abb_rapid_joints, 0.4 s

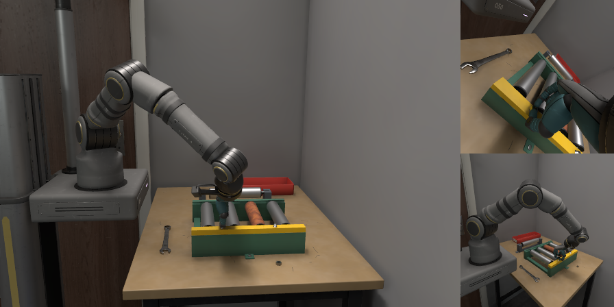R joints 60 50 28 87 10 68 -130, 410 -186 79, 1 0 -100, 4 100 0, 3, tips 16 27 91, 15 48 93, 5 38 52. Torso joints 580. Base. Camera 342 -1092 465, 9 97 -21, 100 -9 1
MoveAbsJ [59.6,50.1,27.8,87.1,9.5,68.5,-129.9], vmax, fine, tool0;
g_MoveTo 3.4;
Set_thumb [15.7,26.7,90.6];
Set_index [15.3,47.6,92.5];
Set_middle [5.3,37.8,52.3];
Set_torso [579.7];
Set_base [0.0,0.0,0.0];

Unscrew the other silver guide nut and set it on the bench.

MoveAbsJ [49.4,57.9,28.9,73.2,-10.2,88.4,-152.5], vmax, fine, tool0;
g_MoveTo 0.0;
Set_thumb [16.7,26.7,90.6];
Set_index [15.3,46.6,92.5];
Set_base [-0.1,-0.1,0.0];
